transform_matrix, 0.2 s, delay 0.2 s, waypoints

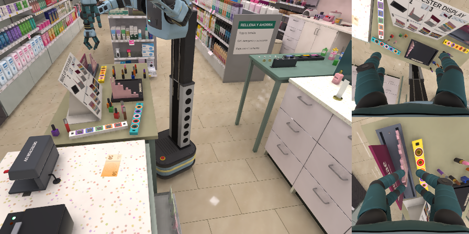R 428 -451 1103, 0 2 -100, -84 55 1, 20, tips 19 -18 131, 19 18 131, -19 18 131, -19 -19 131. L 502 87 1382, 0 0 -100, 0 -100 0, 112, tips 19 66 131, 19 -66 131, -19 -66 131, -19 66 131. Base. Camera 737 1251 1610, -44 -69 -58, -85 52 3
right matrix: -0.548 -0.836 0.002 0.428 -0.836 0.548 0.018 -0.451 -0.016 0.009 -1.000 1.103; gripper: 0.020; thumb: 0.019 -0.018 0.131; index: 0.019 0.018 0.131; middle: -0.019 0.018 0.131; ring: -0.019 -0.019 0.131
left matrix: 1.000 0.000 -0.001 0.502 0.000 -1.000 0.001 0.087 -0.001 -0.001 -1.000 1.382; gripper: 0.112; thumb: 0.019 0.066 0.131; index: 0.019 -0.066 0.131; middle: -0.019 -0.066 0.131; ring: -0.019 0.066 0.131
base: 0.000 0.000 0.000

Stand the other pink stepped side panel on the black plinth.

right matrix: -0.374 -0.928 0.005 0.434 -0.928 0.374 0.004 -0.497 -0.005 -0.003 -1.000 1.041; thumb: 0.019 -0.019 0.131; index: 0.019 0.019 0.131; middle: -0.019 0.019 0.131
base: 0.000 -0.001 0.000
